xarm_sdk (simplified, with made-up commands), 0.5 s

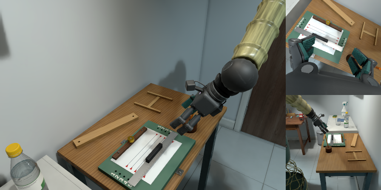R 568 153 939, 58 14 -80, 23 -97 0, 104. Base. Camera 308 639 1375, 56 -63 -53, -76 -64 -4
arm.set_servo_cartesian([567.9, 153.1, 939.4, -180.0, -36.7, 13.1])
arm.set_gripper_position(791)
base.move(0.0, 0.0, 0.0)

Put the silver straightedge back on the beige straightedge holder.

arm.set_servo_cartesian([545.7, 216.6, 866.6, -180.5, -34.9, 5.1])
arm.set_gripper_position(821)
base.move(-0.1, 0.0, 0.0)
